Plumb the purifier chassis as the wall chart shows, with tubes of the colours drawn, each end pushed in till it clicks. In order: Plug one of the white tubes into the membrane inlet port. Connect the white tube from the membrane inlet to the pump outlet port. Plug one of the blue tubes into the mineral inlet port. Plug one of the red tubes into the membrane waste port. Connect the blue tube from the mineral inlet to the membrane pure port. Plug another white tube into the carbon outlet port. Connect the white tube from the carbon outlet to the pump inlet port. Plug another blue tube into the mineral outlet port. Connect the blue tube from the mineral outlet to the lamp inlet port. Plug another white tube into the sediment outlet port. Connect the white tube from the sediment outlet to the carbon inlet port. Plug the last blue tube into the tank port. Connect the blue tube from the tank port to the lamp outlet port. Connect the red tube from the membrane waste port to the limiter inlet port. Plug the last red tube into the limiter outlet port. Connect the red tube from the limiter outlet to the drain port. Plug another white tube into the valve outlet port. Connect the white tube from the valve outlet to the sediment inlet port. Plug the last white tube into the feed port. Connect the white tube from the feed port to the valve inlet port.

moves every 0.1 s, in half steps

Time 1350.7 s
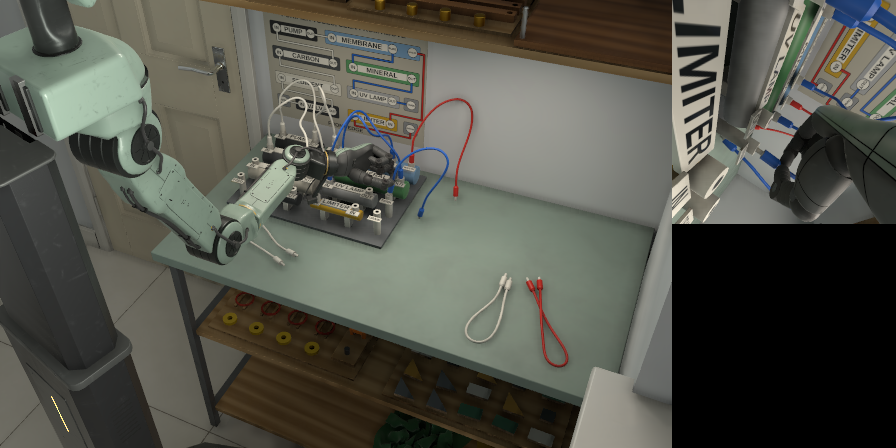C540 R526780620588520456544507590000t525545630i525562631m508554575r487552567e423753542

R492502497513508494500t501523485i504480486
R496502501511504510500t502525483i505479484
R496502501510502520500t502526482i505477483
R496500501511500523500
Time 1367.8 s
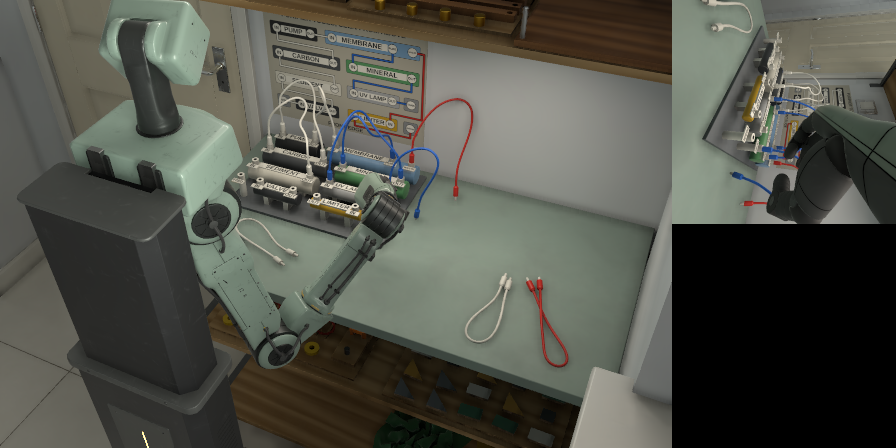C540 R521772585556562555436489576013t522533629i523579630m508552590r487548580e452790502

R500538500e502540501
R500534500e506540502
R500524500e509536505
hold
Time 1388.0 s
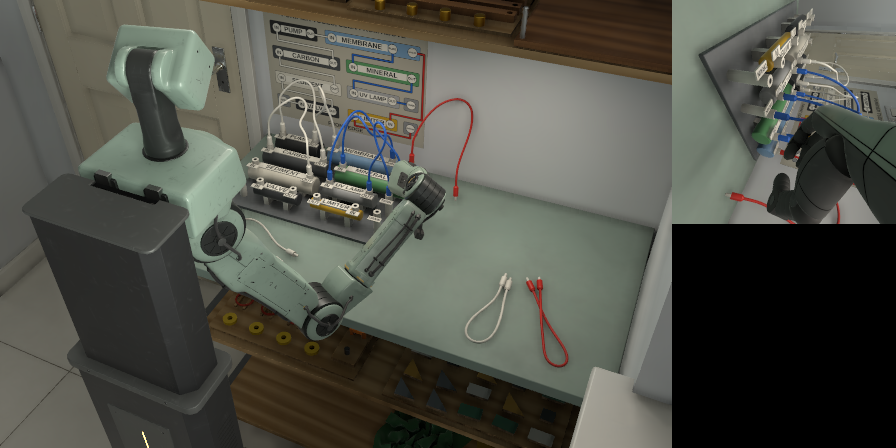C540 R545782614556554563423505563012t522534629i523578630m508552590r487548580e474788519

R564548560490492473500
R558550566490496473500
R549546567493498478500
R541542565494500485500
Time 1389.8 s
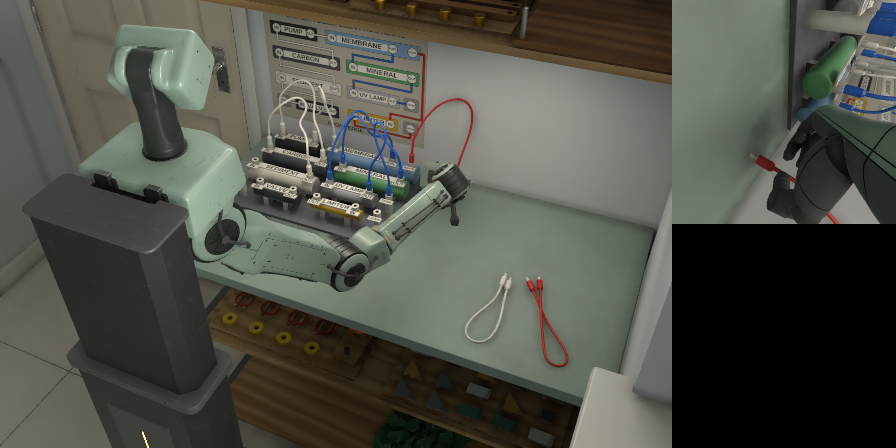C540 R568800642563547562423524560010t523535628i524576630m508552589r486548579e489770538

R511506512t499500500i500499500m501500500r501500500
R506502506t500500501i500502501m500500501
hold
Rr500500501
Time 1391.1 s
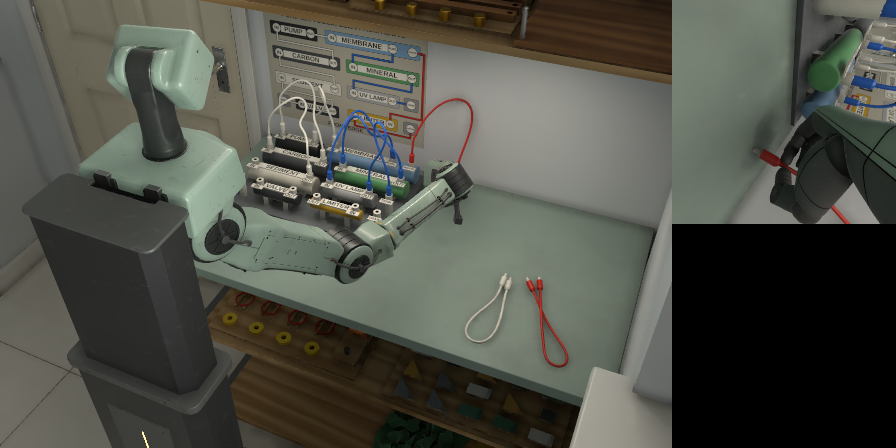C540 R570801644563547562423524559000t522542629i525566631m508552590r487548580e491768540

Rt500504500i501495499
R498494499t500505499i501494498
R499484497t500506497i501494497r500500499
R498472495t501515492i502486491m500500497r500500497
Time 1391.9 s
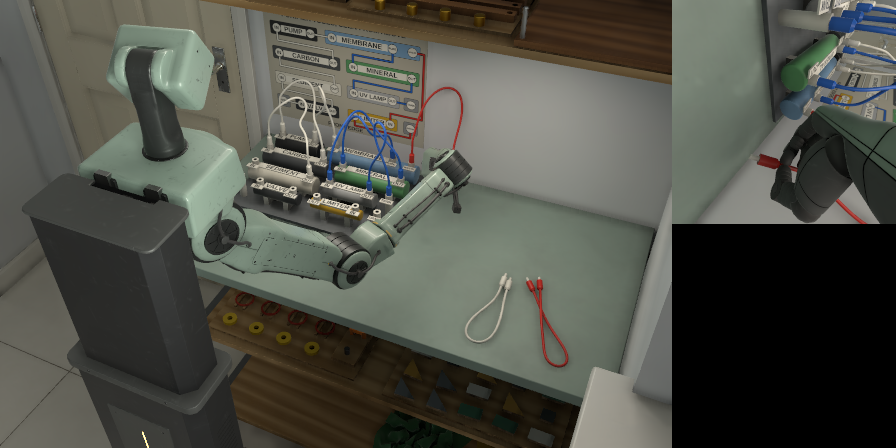C540 R567787640563547562424525560000t523545629i525563631m508552584r487548574e490770538

R485442470m500500496r500500497
R490464480m500500496r500501497
Rm500500496r500501497
Rt503522486i505479485m500500497r500501497
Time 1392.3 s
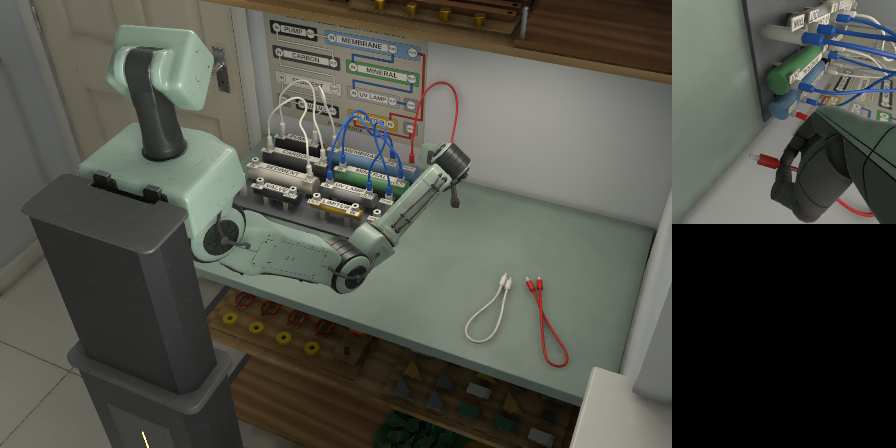C540 R565781636563547562423524560000t523546628i525563631m508553578r487549570e490771536

Rt502518490i504483489m500500497r500501497
Rt501514493i503486492m500501497r500501497
R498498499t500511494i502489493
Rm500502498r499502499
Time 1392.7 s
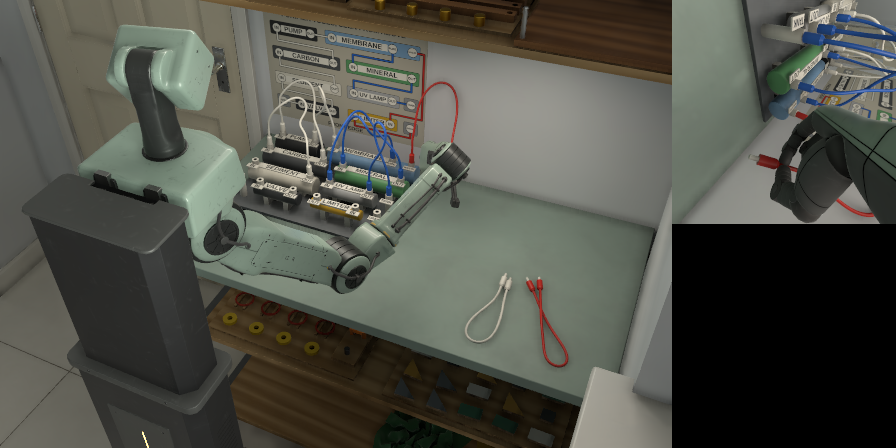C540 R565781636563547562423524560000t524545629i529563631m508554575r487551567e490771536

Rt500512494i501488493m500501500
Ri497489493
hold
hold
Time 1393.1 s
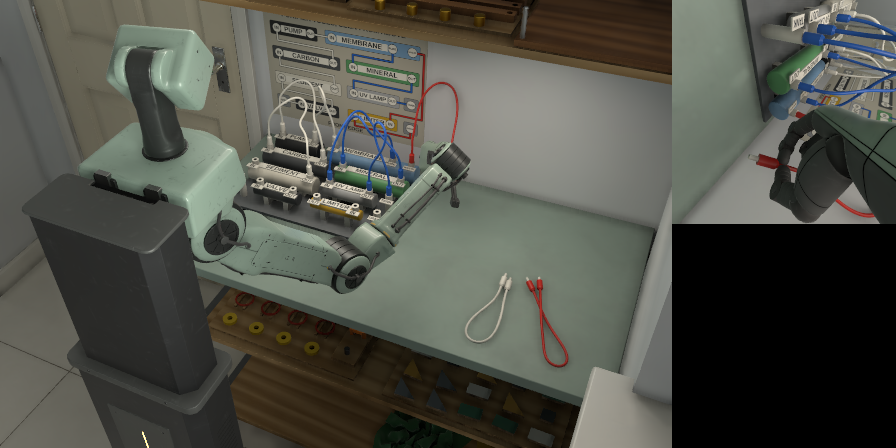C540 R565781636563547562423524560000t524545629i530563631m508554575r486552567e489771536

hold
hold
hold
hold
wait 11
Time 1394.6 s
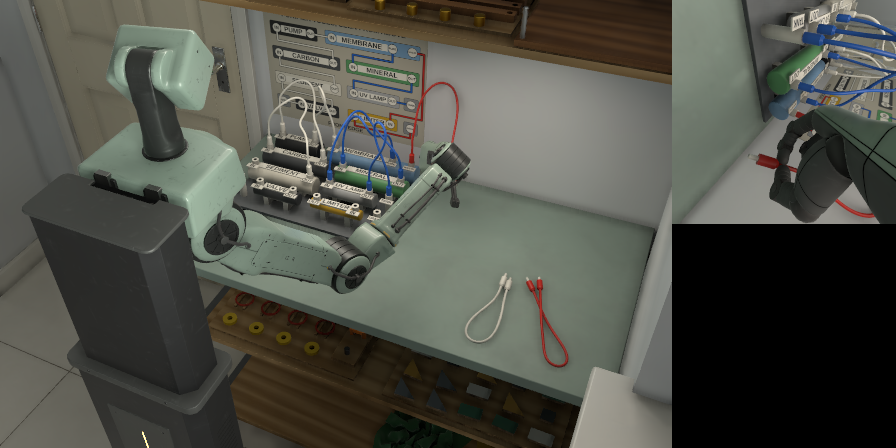C540 R565781636563547562423524560000t524545629i530563631m508554575r486552567e489771536

hold
hold
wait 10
R494492492
R487484483502502501500
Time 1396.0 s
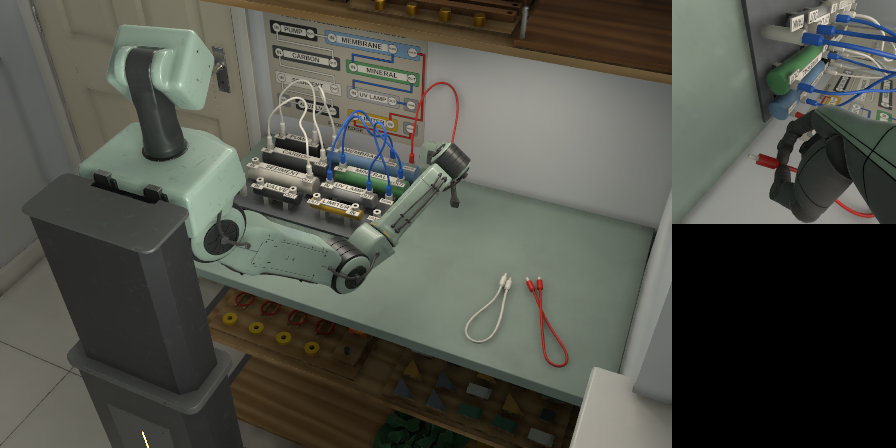C540 R565780636563547562423524560000t524545629i530563631m508554575r486552567e489772536

R481480476
R476476471504504501500t499513493i497488493
R470470464503504503500
R465468460504504501500t500516491i499486490
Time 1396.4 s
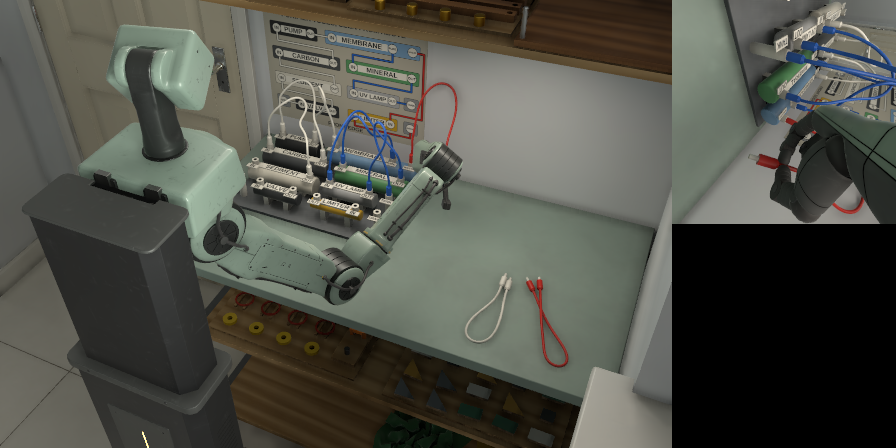C540 R560775629564546561425522562000t524545629i528563631m508554575r486552567e486777532

R458466456506506502500t501518490i501483489
R453468452505506504500t502520488i503481487
R450470453505506504500t503522486i505479485
R448472455506506502500t503524485i505477483
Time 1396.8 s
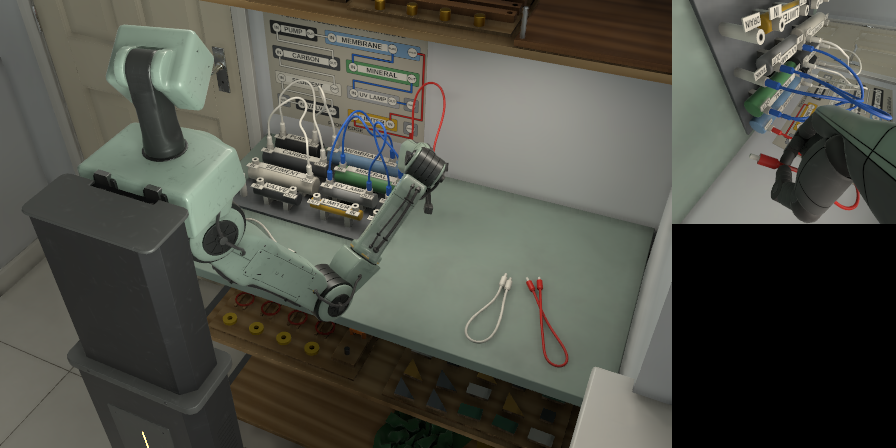C540 R550768619566545560427518566000t523546629i525563631m508554575r486552567e479783526

R445476458506506502500
R440480460506506502500
R436486463506506502500
R433490468505506504500
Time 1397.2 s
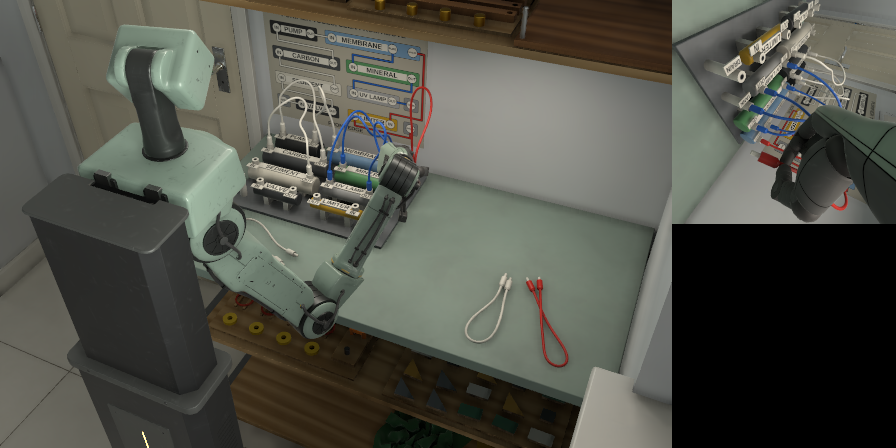C540 R536764610568543559431514570000t523546628i525563631m508554575r486552567e470790520

R430494476505506504500
R425500485506506502500
R425506496506508502500
R426512506508508503500
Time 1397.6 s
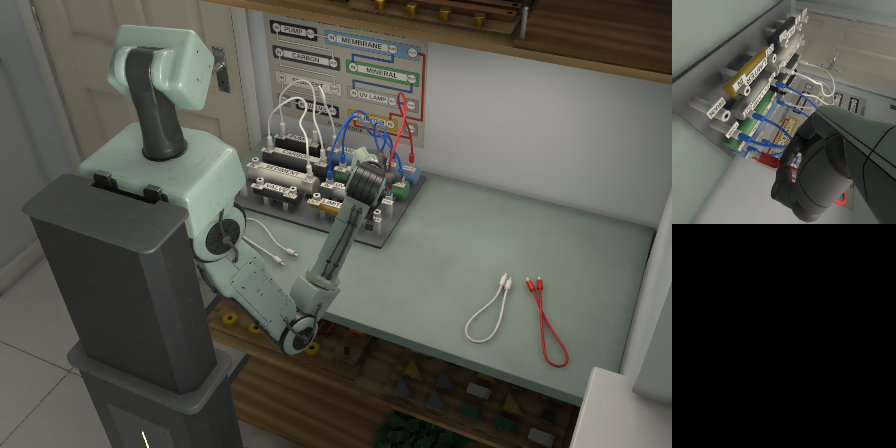C540 R521763606571542557434510575000t523546628i525563631m508554575r486552567e458795515

R430518518508506503500
R435522529506506502500
R446528534504504501500
R457532534504502501500
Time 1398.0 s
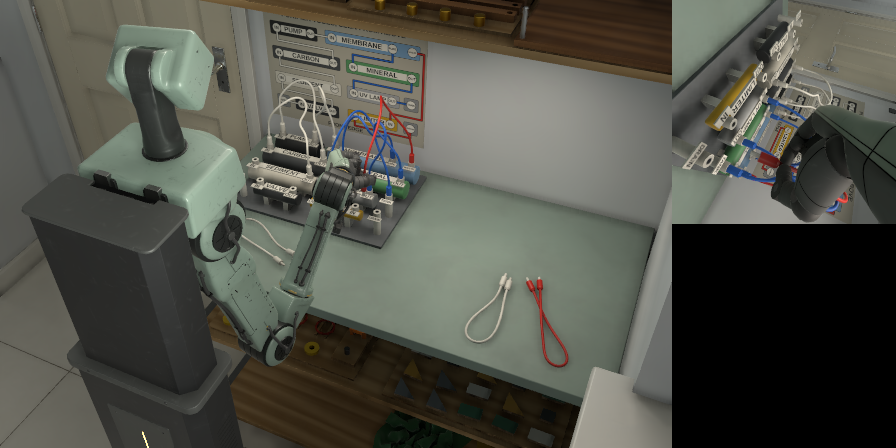C540 R507768612573541555438506578000t523546628i525562631m508554575r486552567e447799511

R471534528504502501500
R483534524
R494528517502500501500
R499520510
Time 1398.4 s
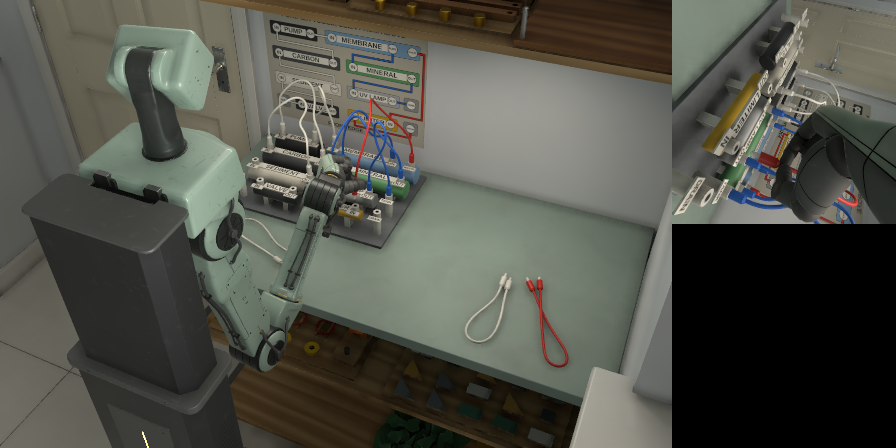C540 R503775617573541554439504579000t523546628i525563631m508554575r486552567e443800508

R501512504
R500504500
hold
hold
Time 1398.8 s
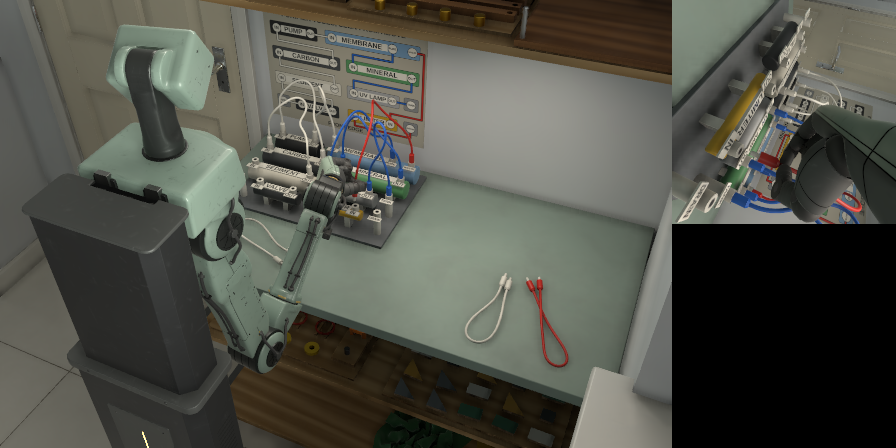C540 R503777618573541555439504579000t523546628i525563631m508554575r486552567e443800507

hold
R502504494492498504500
R503506491487496506500
R501508496485496507500
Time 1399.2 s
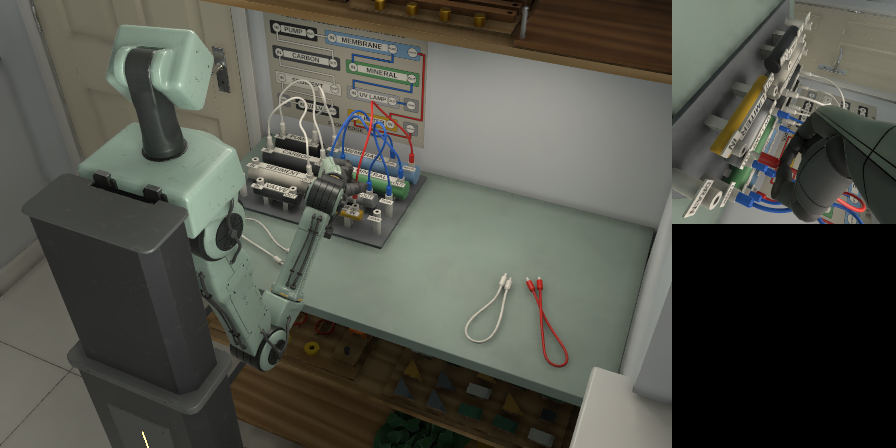C540 R503778617571545554438506578000t523546628i525562631m508554575r486552567e444799509

R501510503487498506500
R501508503
R500506500497500501500
R501506498
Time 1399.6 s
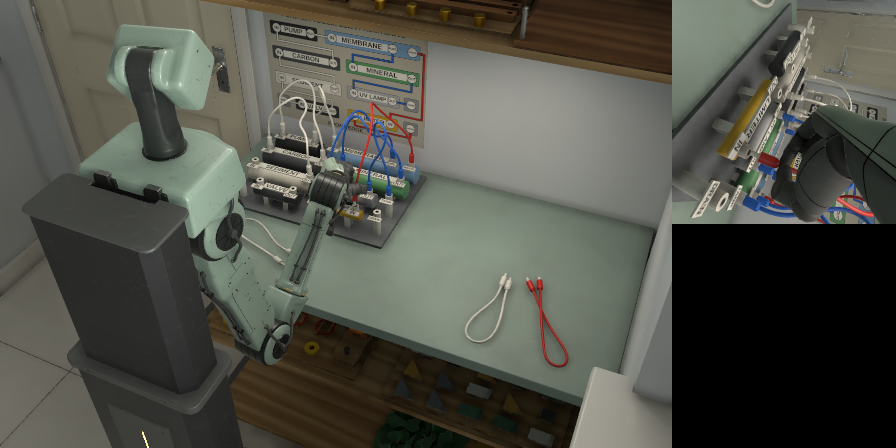C540 R503780617570550551437509577000t523546628i525562631m508554575r486552567e446799512

R500504500
R501504504
R502504507
R504502508
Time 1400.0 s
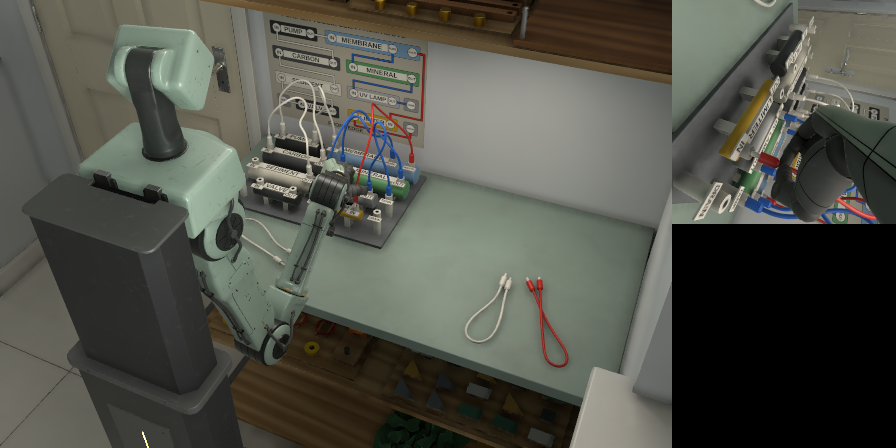C540 R503781617570550551437509577000t523546628i525562631m508554575r486552567e446799512

R502502505
R501502504
R501502504
hold
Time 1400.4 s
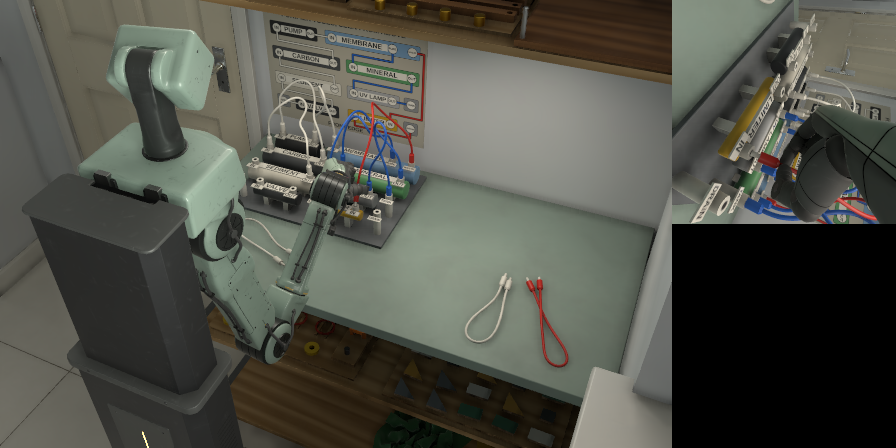C540 R504781619570550551437509577000t523546628i525562631m508554575r486552567e446798512

R500502500
hold
hold
Rt503522486i505479485
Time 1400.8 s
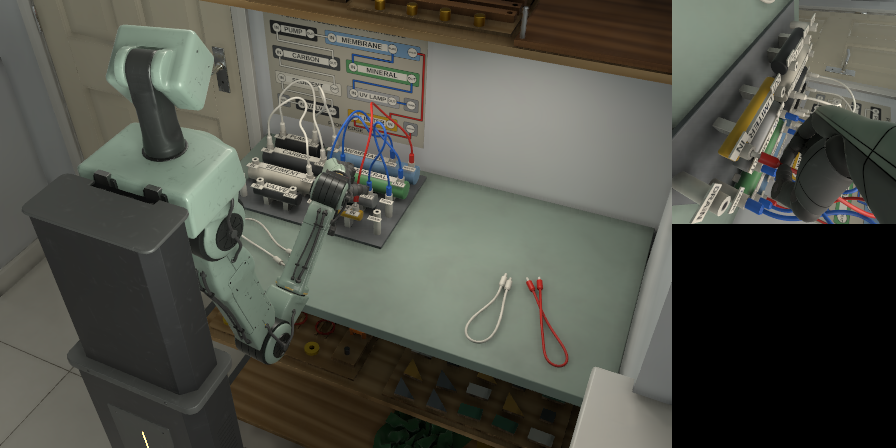C540 R504781619569550551437509577000t523546628i525562631m508554575r486552567e446798512

Rt502518489i504483488m500500499r500500499
Rt501514492i503486491m500500498
Rt500511494i502489493m500500499
Rt501511494
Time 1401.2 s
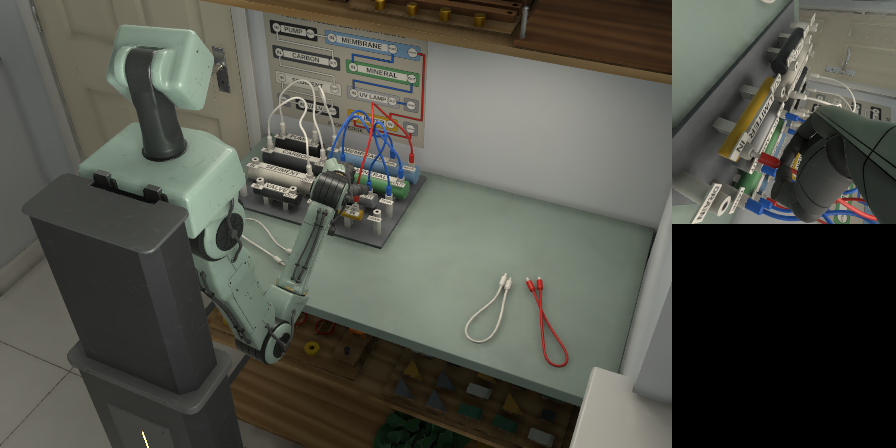C540 R504781619569550551437509577000t523546629i526563631m508554574r486552566e446798512

Rm500500501r500500501
hold
Rt500514492i499486491m500500501
Rt500514493i499487492
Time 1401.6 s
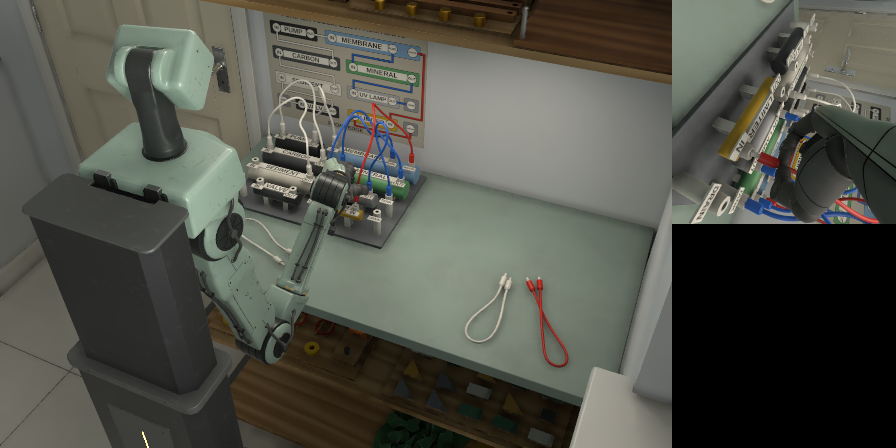C540 R504781619569550551437509577000t524545629i528563631m508554575r486552567e446798512

Rt500512494i499488493
hold
hold
Rt501514492i500486491
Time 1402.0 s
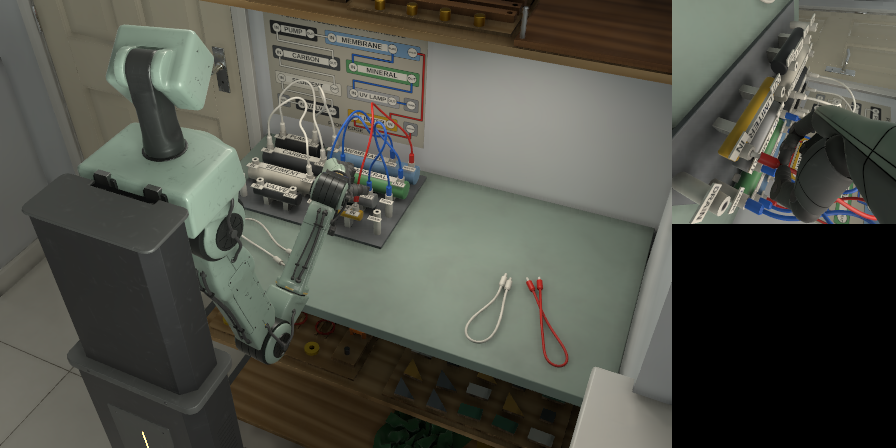C540 R504781619569550551437509577000t524545629i529563631m508554575r486552567e446798512

Rt500515492
R499500497505500498500
R497500490515502493500t501512494i502489493
R496498488522504491500t501514492i503486491
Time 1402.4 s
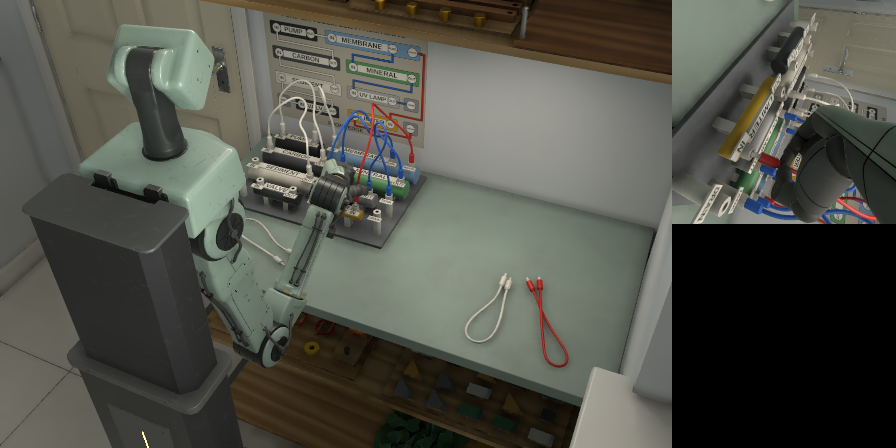C540 R503781618571546553437506578000t523546629i525563631m508554575r486552567e444799509

R494498485525504489500t502516491i504484490
R496500486527504490500t502519489i504482488
R496502486527502490500t502521487i504480486
R496502486525504488500t503523486i505479485
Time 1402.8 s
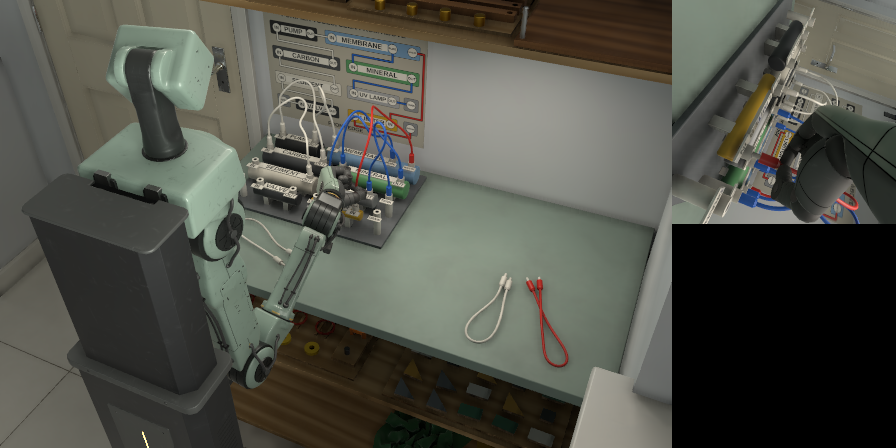C540 R502780615575531559439496579000t523546629i525563631m508554575r486552567e436801498

R496502488525504488500t503524485i505478484
R495502490519502494500
R500502494502500507500
R501502498490498516500
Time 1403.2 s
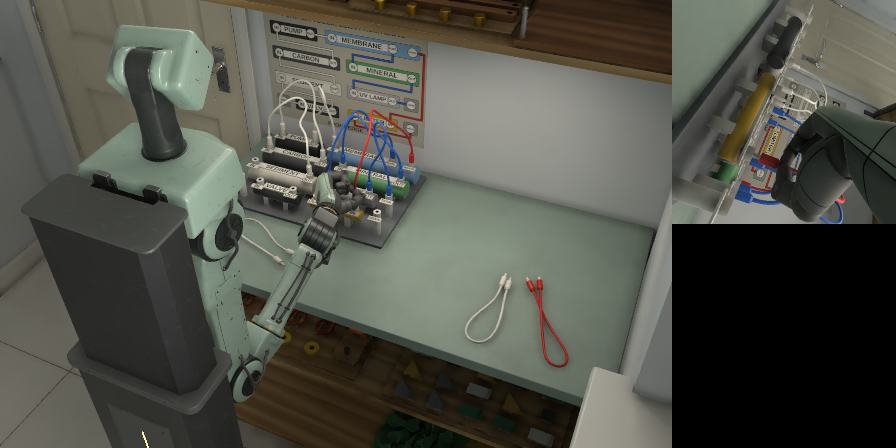C540 R502780613576523560441488580000t523547629i525563631m508554575r486552567e432801492

R502502501487498519500t503522486
R502502501485498518500t502520488i504480487
R500500500485498520500
R500500500488498517500t503522486i505478485
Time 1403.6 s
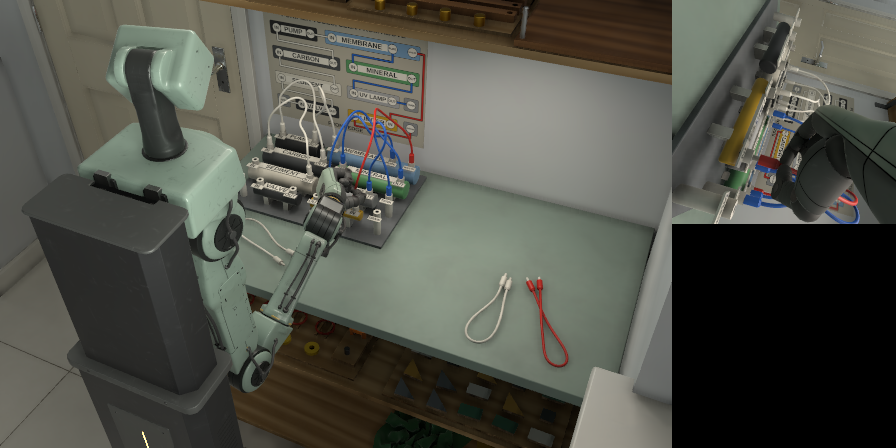C540 R502780613571539558441488580000t523546629i525563631m508554575r486552567e437801498

Rt503524484i505477483
hold
hold
R496508501
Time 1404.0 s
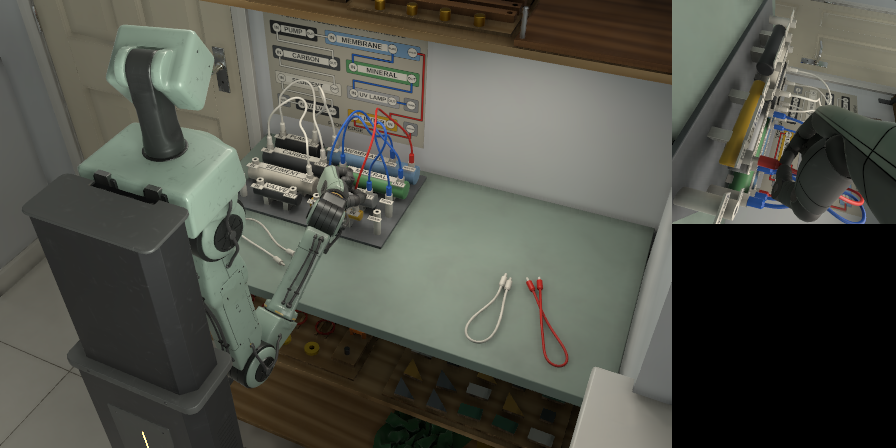C540 R502780613569543558441488580000t523547629i525562631m508554575r486552567e438801499

R496516501
R496522499
R498526499
R499528502497500501500
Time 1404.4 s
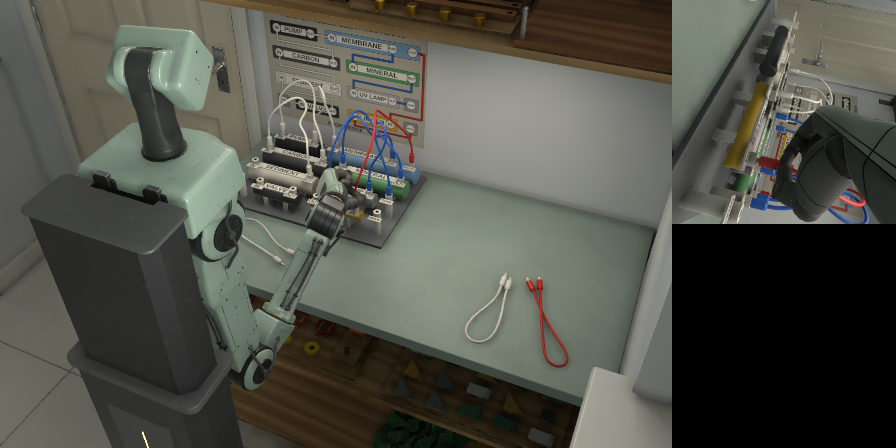C540 R502782613570542558441488580000t522547629i525563631m508554575r486552567e437801498

R501530504
R499528504
R496528499t504522486
R494530498
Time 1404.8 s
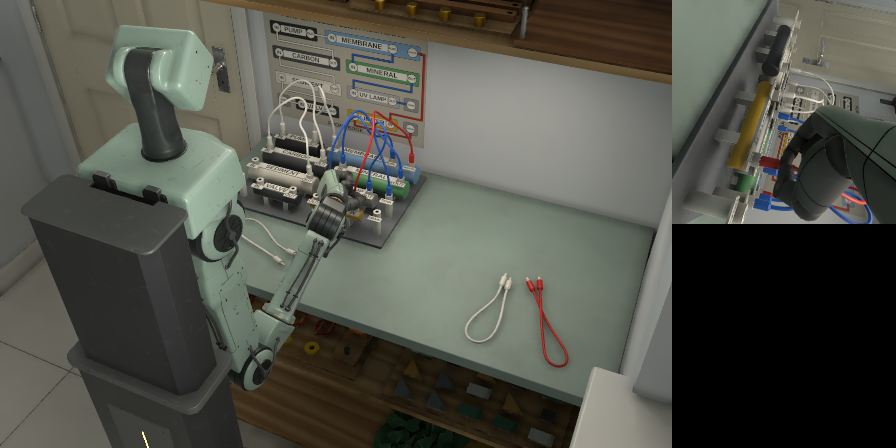C540 R502783613570543558441488580000t522549628i525562630m508554575r486552567e437801498

R492530497
R494530498
R496530501
R497520501
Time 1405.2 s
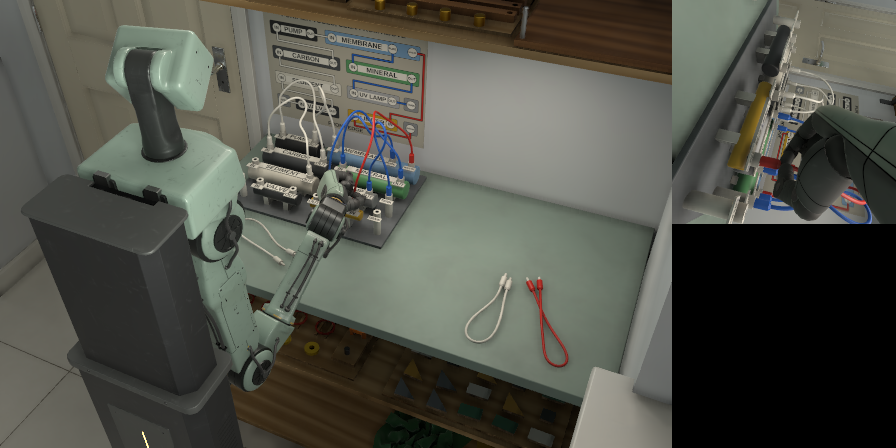C540 R502783613570542558441488580000t522549628i525562630m508554575r486552567e437801498

R496512501
R496506501
R496502501
R496502499
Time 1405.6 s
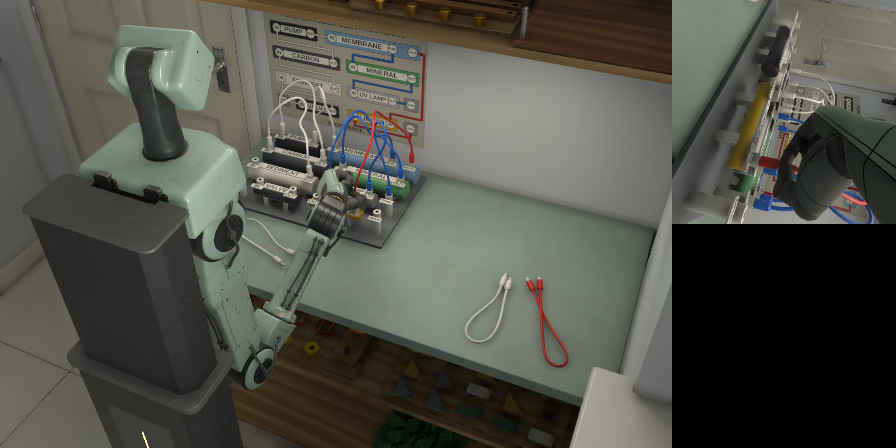C540 R502783613569544557441488580000t522549628i525562630m508554575r486552567e437801499

R498502499
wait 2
Rt504519488i505481486m500499502r500499501
Rt502506496i502494494m500501504r501498505
Rt501491500i499511499m500499510r500499508
